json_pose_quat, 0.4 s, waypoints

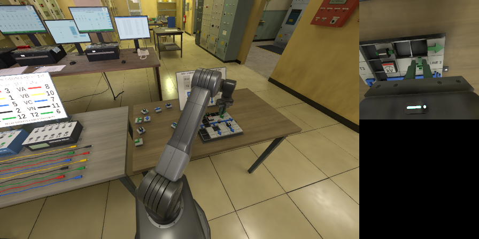R 510 -532 862, 0 0 -100, -3 -100 0, 17. Base. Head -16 43. Camera -89 -26 1469, 70 -20 -69, -28 -96 0
{"arm": {"position": [0.510, -0.532, 0.862], "rotation": [0.002, -1.000, 0.015, 0.001], "gripper": 0.017}, "base": [0.000, 0.000, 0.000], "head": [-0.283, 0.757]}

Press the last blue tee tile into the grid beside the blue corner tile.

{"arm": {"position": [0.536, -0.468, 0.888], "rotation": [-0.003, -1.000, 0.010, 0.002], "gripper": 0.023}, "head": [-0.267, 0.751]}
